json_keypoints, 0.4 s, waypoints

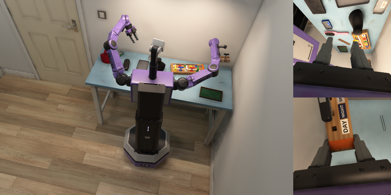R 540 -631 966, 3 -47 -88, -100 -7 0, 50. L 526 184 1115, -29 -50 -82, 86 -50 0, 42. Base. Camera -1232 4 2455, 63 2 -78, 7 -100 4
{"right": {"points": [535.9, -575.0, 1072.2, 574.6, -628.8, 966.3, 505.3, -633.7, 966.3]}, "left": {"points": [561.1, 243.3, 1213.4, 552.7, 168.0, 1115.3, 499.2, 199.3, 1115.5]}, "base": [0.0, 0.0, 0.000]}

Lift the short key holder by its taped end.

{"right": {"points": [491.2, -440.1, 1087.7, 547.5, -468.7, 981.4, 499.2, -503.2, 981.6]}, "left": {"points": [560.5, 243.5, 1213.6, 552.2, 168.2, 1115.6, 498.7, 199.5, 1115.7]}}
